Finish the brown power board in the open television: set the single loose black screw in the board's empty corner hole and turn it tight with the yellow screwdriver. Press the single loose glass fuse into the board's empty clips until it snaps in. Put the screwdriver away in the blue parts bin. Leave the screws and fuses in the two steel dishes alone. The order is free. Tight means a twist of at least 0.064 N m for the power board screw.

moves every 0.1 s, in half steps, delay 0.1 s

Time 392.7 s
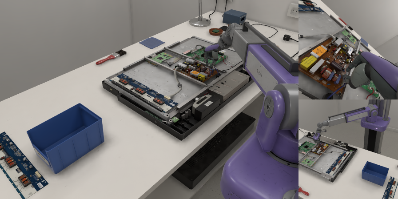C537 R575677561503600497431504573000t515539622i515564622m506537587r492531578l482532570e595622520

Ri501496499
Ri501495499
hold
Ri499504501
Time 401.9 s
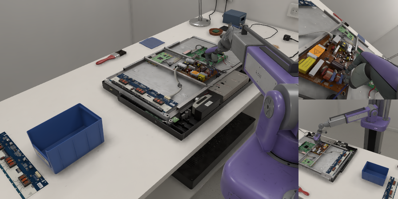C537 R576677561500600500437500577000t516539622i517557621m506537587r492531578l482532570e595623517

R509468502510480508500
R507478503508484507500
R504488499505490503500
R502496500502496502500
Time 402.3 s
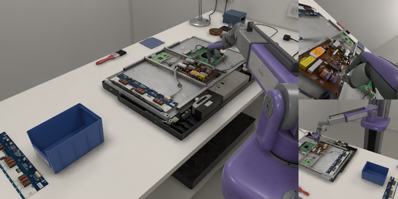C537 R577673562497600504429495571000t515539622i517557621m506537587r492531578l482532570e599621517

hold
hold
hold
Rt513500501i499514502m500502503r500501501
R500498498t535519492i500543498m498522527r499506514l499501505
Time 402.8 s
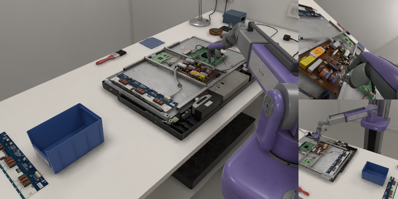C537 R577673562496600505429494570000t522539623i516564622m506538588r492532579l482532571e600621517

Rt546535479i503569483m497572535r493546539l492519525
Rt537549464i509565474m498599514r492584531l482556530
Rt508551458i509544472m500590486r491596504l477577511
Rt492536469i508520482r497568483l483569488
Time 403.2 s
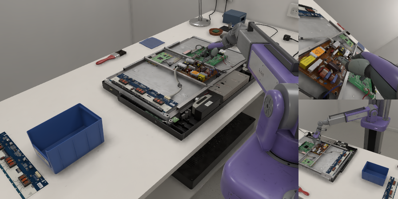C537 R577673562496600505429494570029t566593584i524636598m504638608r482619611l462594600e600621517

Rt492517484i503503497m501511492l493534485
Rt496502499i498492508m500494505r501510492l500513489
Rt499487509i492462525m499467519r501486510l501498502
Rt490473513i491433526m500419510r503438518l505469515
